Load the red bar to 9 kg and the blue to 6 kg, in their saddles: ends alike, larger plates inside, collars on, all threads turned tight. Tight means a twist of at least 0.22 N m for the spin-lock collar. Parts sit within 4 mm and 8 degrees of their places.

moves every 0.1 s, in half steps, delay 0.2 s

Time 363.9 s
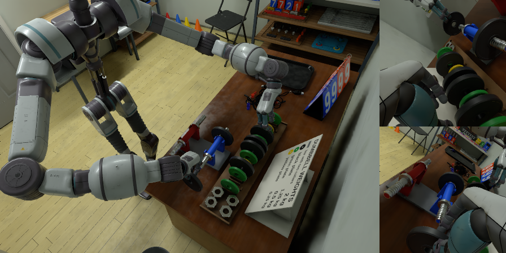C549 R482736387500600501557499582009t523541653i529571654m506570653e361658343 L577728446527594480558501581034t522469653i530415654m506415654e510685560

R514494529502490499500 L480516514499498498500
R522494540505484497500t503538483 L474526520
R527494547504484496500 L478534518
R530494548e541508511 L489536510500500500500
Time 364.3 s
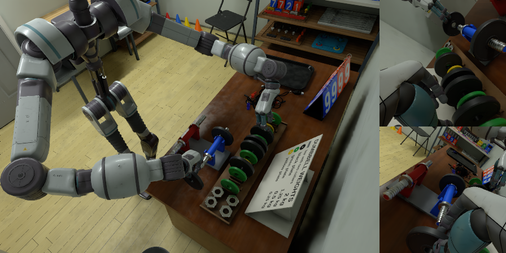C549 R483736390501600501554499584009t523541653i529571654m506570654e364660344 L575729447528594480558500582034t522469653i530415654m506415654e508686562

R528490540e535500507 L496536502
R520490528500500500500e527498505 L498536501
R510494520e517502503 L498532501
R508494516502500499500e511502504 L498522501
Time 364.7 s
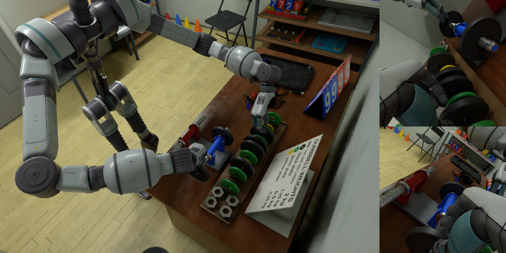C549 R489736400502600504548496588009t523541653i529571654m505571654e372662346 L572736449528594480558500582034t522469653i530415654m506415654e506689565

R508488516503500496500e506502504 L500512500t500496500i500502500m500503500
R507490514506500495500e499508503 Lt500494500i500504500m500505500
R509496518508500494500e500512504
R515494522506500495500e509508505 Lt500496500i500504500m500505500
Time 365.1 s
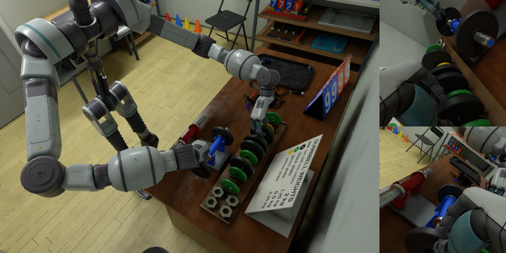C549 R492736403503600505548494588009t523541653i529571654m505571654e374664347 L572742449528594480558500582031t522467653i530416654m506416654e505691564

R520492531e521504507 Lt500496500i500504500m500505500
R523494538500500500500e531504509 Lm500505500
R522492536498500501500e533500508 Lt499496500i500504500m500505500
R520492531496500502500e530498507 Lt499496500i500504500m500505500
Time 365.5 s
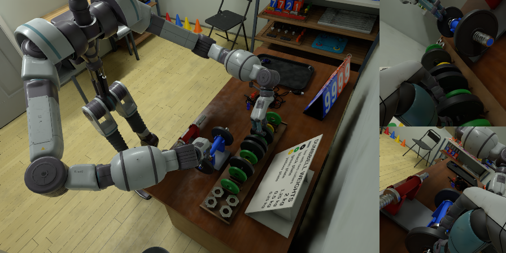C549 R495736409505599509548490587009t523541653i529572654m505571654e378666349 L572743449528594480558500582019t522462653i530421654m506423654e505691564

R516492523496500502500e525496505 L498498501t500495500i500504500m500505500
R511492517496500502500e522492505 Lt500501500i500504501m500500499
R505500511496500502500t501520493i500488495m501495498e514492502 Li500504500m500499499
R503500505t500499500i500499500m500499500 Lt501491497i500503498m500504498
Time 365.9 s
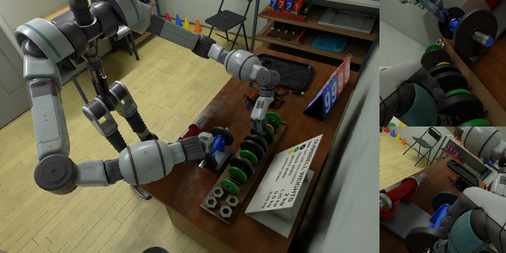C549 R499736414504600507548492587009t523541653i529572654m505571654e382665350 L572742449528594480558500582013t521460654i530425654m506426655e505691564

Ri500501500m500501500 Lt502475492i499512495m500510497
Lt504463485i499520491m501514495
Rt500501500i500501500m500502500 Lt505460483i499523490m501515494
Ri500501500m500502500
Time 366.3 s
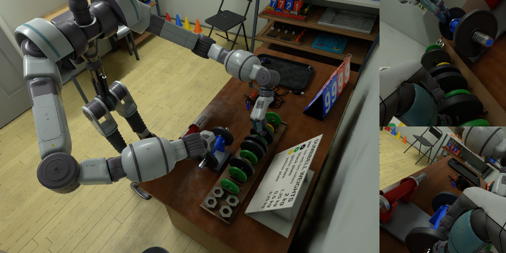C549 R500736415503600505548494588013t523538653i530572655m506571654e384664351 L572742449528594480558500582011t521458653i530427654m506427654e505691564

Rt500497499i500505500m500505500 Lt505462483
Rt499494499i500508500m500508500
Rt498494499m500507500
Rt499497500
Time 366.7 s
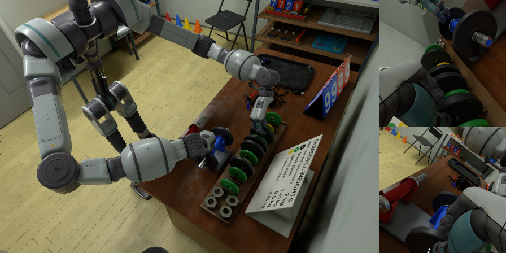C549 R499736415503600505548494588018t523537653i530576655m506575654e384665351 L572742450528594480558500582009t521457653i529427654m505427655e504691565

Rt499501500m500502500
hold
hold
hold
hold
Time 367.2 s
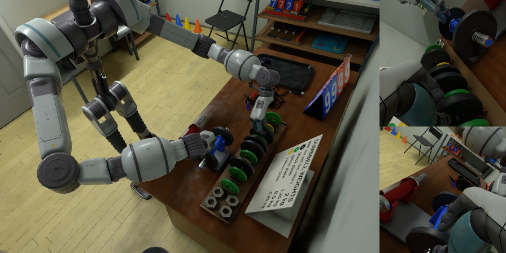C549 R500736415503600505548494588027t521534653i530582655m506581654e384665351 L572742450528594480558500582009t521457653i529427654m505427655e505691564

hold
hold
hold
R500492500 L500492500
